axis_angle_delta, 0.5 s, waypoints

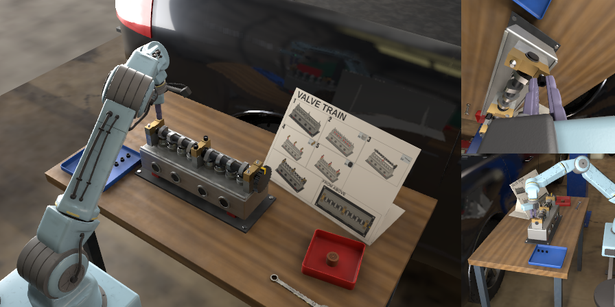R 621 198 197, 0 -1 -100, 73 69 0, 12. Base. Camera -224 -666 1030, 63 44 -64, 57 -82 0

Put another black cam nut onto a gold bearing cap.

position: -0.2 0.3 -0.4; rotation: 0.00 -0.01 -1.00 21.5; gripper: 0.0
base: 0.0 0.0 0.0
